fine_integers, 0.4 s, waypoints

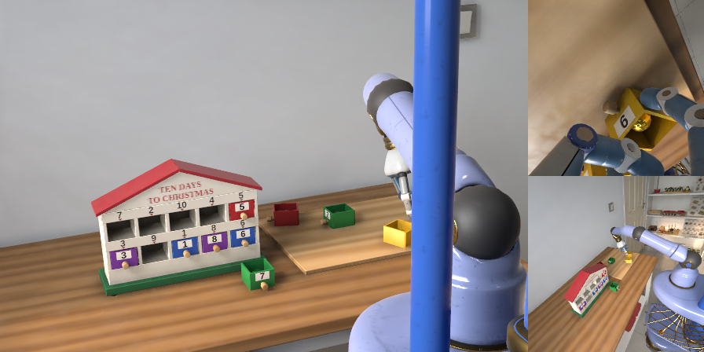R 584 -192 36, -34 -12 -93, -88 -32 36, 50, tips 0 29 102, 31 16 148, -31 16 148. Base. Camera -856 625 683, 90 -29 -32, -32 -95 -5
58395,-19240,3644,23203,-16143,-3000,4975,0,2862,10194,3099,1639,14828,-3083,1646,14835,0,0,0

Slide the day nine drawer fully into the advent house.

58393,-19188,4835,23212,-16145,-2998,3394,0,2862,10189,2239,1288,14693,-2193,1336,14696,2,-1,0
